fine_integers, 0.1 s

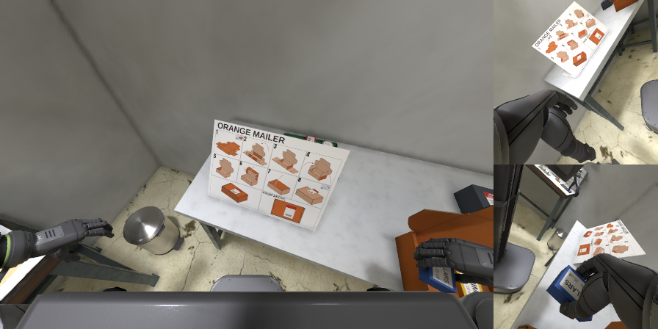R 168 -416 1023, 0 0 -100, 48 88 0, 40, tips 13 12 105, 17 65 106, 3 65 105, -10 64 102, -22 63 92. L 225 396 988, 0 0 -100, -74 67 0, 66, tips 12 0 105, 18 -79 105, 3 -78 105, -11 -79 102, -23 -80 90. Base. Head 0 52. Camera 125 0 1450, 62 0 -78, 0 -100 0
16777,-41582,102310,-7785,-30418,-23,4037,1277,1195,10471,1739,6518,10553,330,6464,10549,-992,6420,10208,-2238,6295,9165,22503,39592,98820,-12714,28718,-17,6589,1216,-18,10468,1763,-7887,10528,315,-7847,10487,-1074,-7881,10223,-2313,-7984,8988,0,0,0,-8,8998

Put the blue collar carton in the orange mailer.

16762,-41575,102331,-7786,-30423,-17,2540,1157,3115,10158,1727,5621,10434,392,5919,10412,-995,6133,10154,-2271,6118,9165,22476,39596,98822,-12722,28733,-5,6589,1223,-26,10471,1762,-7907,10545,311,-7852,10482,-1071,-7898,10222,-2300,-7993,9012,-20,-99,-1088,-2,8994
